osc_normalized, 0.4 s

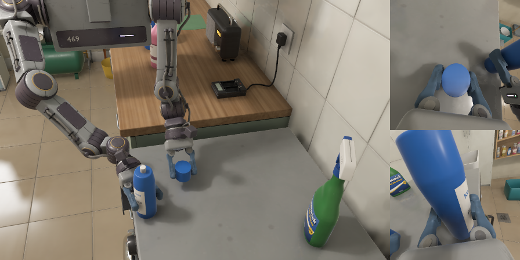R 545 58 55, 94 31 -14, 32 -95 0, 51. L 471 168 53, 74 1 -68, 2 -100 0, 42. Camera 1079 21 716, -74 21 -63, 24 97 4

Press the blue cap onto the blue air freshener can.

[0.000, 0.000, 0.000, 0.000, 0.000, 0.000, -0.17, 0.018, -0.239, 0.488, 0.002, -0.003, -0.157, -0.01]
